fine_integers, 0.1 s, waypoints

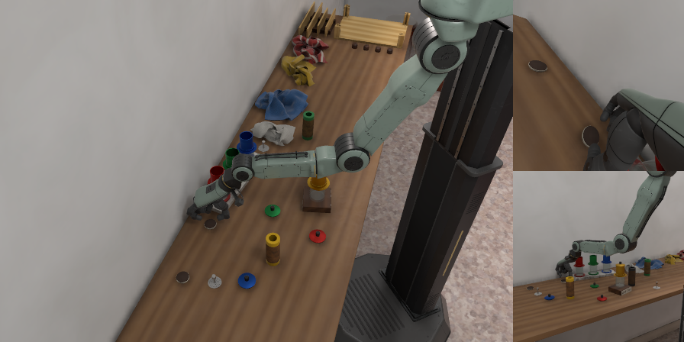R 678 -234 880, 1 -1 -100, 93 -38 1, 31, tips 21 21 131, 22 91 132, 8 52 90, -13 48 79. Base. Camera 902 842 2180, -25 -67 -70, -93 38 -3
67762,-23364,87958,25968,17474,85,3129,2143,2122,13073,2177,9098,13196,805,5225,8965,-1322,4846,7948,0,0,0

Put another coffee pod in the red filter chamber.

67755,-23365,88065,25915,17582,73,3131,2136,2115,13079,2171,9129,13208,807,5225,8975,-1319,4845,7958,28,1,0
